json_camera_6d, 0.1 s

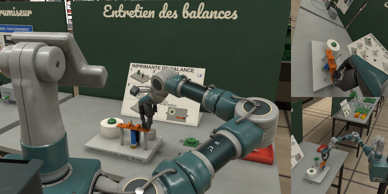R 2 99 998, 0 94 34, -45 -31 84, 14, tips 15 27 125, 15 67 126, 7 44 74, -10 40 66, -21 39 59. Base. Camera 572, 0 -94 -33
{"arm": {"position": [0.002, 0.099, 0.998], "rotation": [-0.895, 0.149, -0.421, -0.447, -0.308, 0.840], "gripper": 0.014, "thumb": [0.015, 0.027, 0.125], "index": [0.015, 0.067, 0.126], "middle": [0.007, 0.044, 0.074], "ring": [-0.010, 0.040, 0.066], "little": [-0.021, 0.039, 0.059]}, "base": [0.000, 0.000, 0.000]}

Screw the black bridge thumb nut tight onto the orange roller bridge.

{"arm": {"position": [0.001, 0.101, 0.998], "rotation": [-0.893, 0.147, -0.425, -0.449, -0.310, 0.838], "gripper": 0.000, "thumb": [0.016, 0.042, 0.121], "index": [0.018, 0.052, 0.122], "middle": [0.007, 0.044, 0.071], "ring": [-0.010, 0.041, 0.063], "little": [-0.020, 0.039, 0.056]}, "base": [0.000, 0.000, 0.000]}
